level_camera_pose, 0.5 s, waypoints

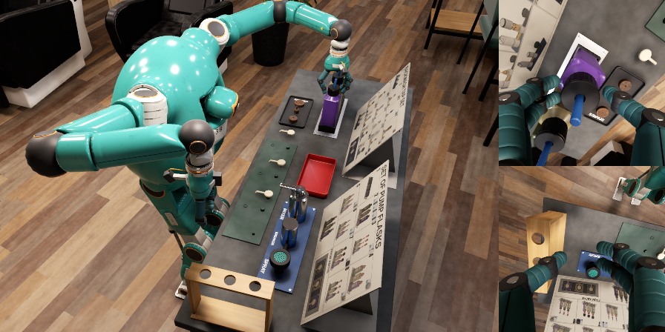R -105 774 658, 0 100 0, 5 0 100, 36, tips 0 -27 145, 12 26 147, -12 26 147. L 321 878 1360, 3 100 0, -99 3 -15, 51, tips 0 34 145, 12 -34 146, -12 -33 146. Base. Camera 1866, 0 69 73, 100 0 0
R474693415500600500505500600036t500500500i500500500m500500500 L580720590503600500401503485051t500500500i500500500m500500500 B500500500

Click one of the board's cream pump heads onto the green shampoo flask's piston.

L580705590i500501500m500499500
